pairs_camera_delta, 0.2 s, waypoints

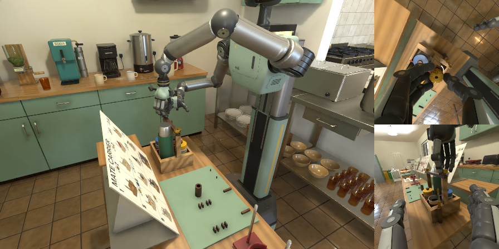R -73 -88 1188, -8 51 -86, -100 -3 7, 126, tips 0 -75 145, 23 74 147, 0 74 147, -23 74 147. L -114 -63 1041, 0 88 48, 59 -39 71, 26, tips 0 22 146, 23 -13 145, 0 -22 147, -23 -13 145. Base. Camera 682, 0 -88 -48

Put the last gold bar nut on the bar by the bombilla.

R: position x=+0 y=+0 z=+0 rotation rx=+0.3 ry=-0.3 rz=-0.1 | L: position x=-1 y=+1 z=+0 rotation rx=-0.1 ry=-27.3 rz=-15.2 grip=+14 thumb thumb_x=+0 thumb_y=+8 thumb_z=-1 index index_x=+0 index_y=-11 index_z=+1 middle middle_x=+0 middle_y=-8 middle_z=+0 ring ring_x=+0 ring_y=-11 ring_z=+1 | base forward=+1 left=+0 turn_left=+0.0
